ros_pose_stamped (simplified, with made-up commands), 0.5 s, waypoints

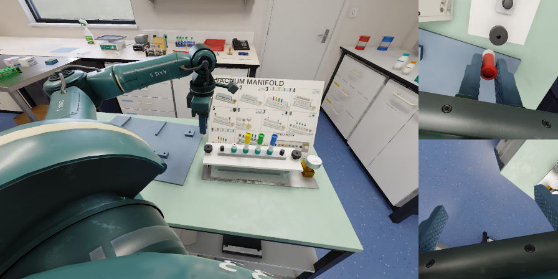R 397 -126 442, 0 0 -100, 0 100 0, 110. L 381 409 182, 0 0 -100, -77 -64 0, 18. Base. Head 47 40. Camera 87 63 513, 52 56 -64, 74 -68 0
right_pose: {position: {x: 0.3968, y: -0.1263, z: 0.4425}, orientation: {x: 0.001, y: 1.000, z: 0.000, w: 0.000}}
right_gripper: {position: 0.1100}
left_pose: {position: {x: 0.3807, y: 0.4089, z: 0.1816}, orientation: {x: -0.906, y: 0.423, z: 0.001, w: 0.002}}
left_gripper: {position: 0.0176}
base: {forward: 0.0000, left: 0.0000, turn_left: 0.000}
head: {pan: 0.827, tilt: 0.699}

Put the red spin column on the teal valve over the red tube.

right_pose: {position: {x: 0.3969, y: -0.1265, z: 0.4424}, orientation: {x: 0.001, y: 1.000, z: 0.001, w: 0.000}}
left_pose: {position: {x: 0.4367, y: 0.3262, z: 0.1969}, orientation: {x: -0.913, y: 0.407, z: 0.002, w: 0.002}}
left_gripper: {position: 0.0003}
base: {forward: -0.0001, left: 0.0000, turn_left: 0.000}
head: {pan: 0.825, tilt: 0.699}
